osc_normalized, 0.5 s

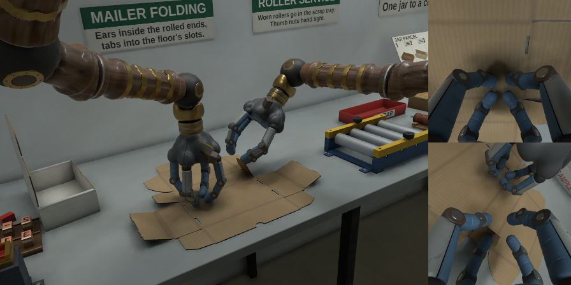R 686 -99 878, 0 71 -71, 100 0 0, 43, tips 0 -32 179, 31 0 179, 0 31 179, -32 0 179. L 629 60 816, -6 1 -100, -71 71 5, 27, tips 0 27 175, 21 0 175, 0 -20 174, -21 0 174. Base. Camera -94 362 1283, 83 -41 -38, -47 -88 -8

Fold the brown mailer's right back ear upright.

[-0.003, 0.194, -0.164, -0.002, 0.005, 0.003, 0.56, 0.000, 0.000, 0.000, 0.000, 0.000, 0.000, 0.000, 0.000, 0.000, 0.006, 0.000, 0.002, 0.000, 0.002, 0.000, 0.000, 0.000, 0.000, 0.63, 0.000, 0.021, 0.012, 0.023, 0.000, 0.011, 0.000, -0.018, 0.008, -0.020, 0.000, 0.008, 0.000, 0.000, 0.000]
